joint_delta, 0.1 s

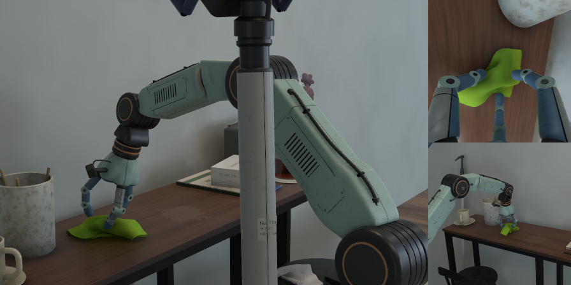R joints -38 35 70 9 54 17, 484 450 1044, 8 33 -94, 95 25 17, 52, tips 0 -35 146, 28 16 147, -29 17 147. Torso joints 269. Camera -1041 400 1539, 97 -12 -22, -13 -99 -1

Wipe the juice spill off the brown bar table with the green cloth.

R496474480491549515516t500494500i508504500m493504500
